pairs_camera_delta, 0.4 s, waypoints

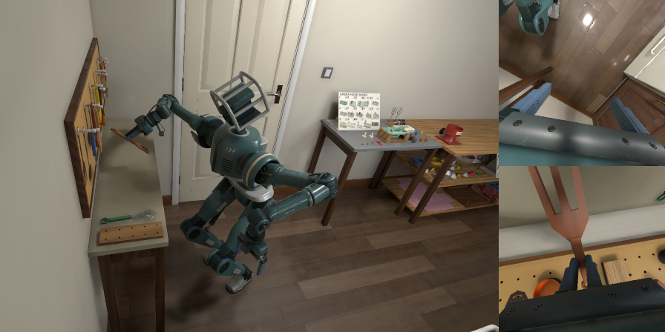R -580 -138 1432, -80 60 -4, 44 55 -71, 15. L -2 355 1124, -15 83 54, 64 50 -58, 110. Base. Camera 961, 15 -83 -54

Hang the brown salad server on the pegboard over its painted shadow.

R: position x=+48 y=+22 z=-137 rotation rx=-7.2 ry=-7.9 rz=+11.5 grip=-15 | L: position x=+0 y=+0 z=+0 rotation rx=+0.1 ry=+0.0 rz=+0.1
